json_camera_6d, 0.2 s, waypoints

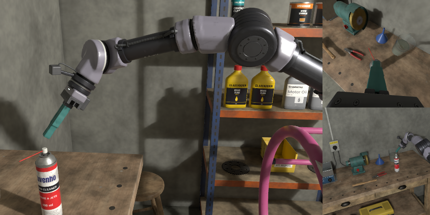R -299 68 802, -56 83 -3, -48 -28 83, 0. Camera 587, 1 -95 -32
{"arm": {"position": [-0.299, 0.068, 0.802], "rotation": [-0.681, -0.478, -0.554, -0.477, -0.284, 0.832], "gripper": 0.000}}

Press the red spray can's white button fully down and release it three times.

{"arm": {"position": [-0.310, 0.085, 0.802], "rotation": [-0.679, -0.482, -0.554, -0.477, -0.285, 0.832], "gripper": 0.000}}
